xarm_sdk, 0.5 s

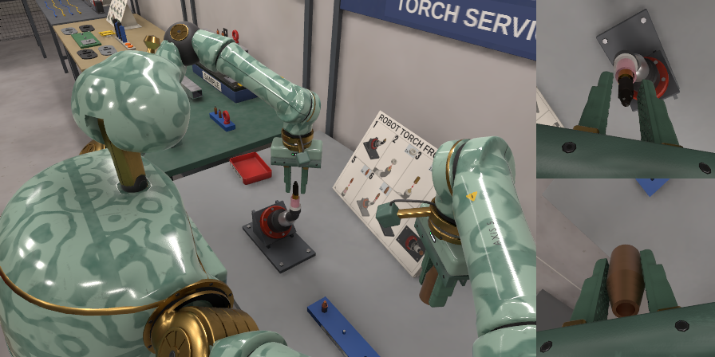R 394 -312 1160, 0 1 -100, 50 87 1, 29. L 440 93 1074, -1 1 -100, -75 66 1, 25. Base. Camera 5 -498 1626, 42 69 -58, 84 -54 -3
right.set_servo_cartesian([393.5, -312.2, 1159.8, 179.5, 0.0, 150.2])
right.set_gripper_position(221)
left.set_servo_cartesian([439.8, 92.6, 1074.2, 179.5, -0.1, -131.3])
left.set_gripper_position(191)
base.move(0.0, 0.0, 0.0)

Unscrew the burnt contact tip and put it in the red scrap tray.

right.set_servo_cartesian([393.9, -311.6, 1160.0, 179.6, 0.0, 150.2])
right.set_gripper_position(143)
left.set_servo_cartesian([439.8, 93.1, 1073.3, 179.9, -0.7, -193.9])
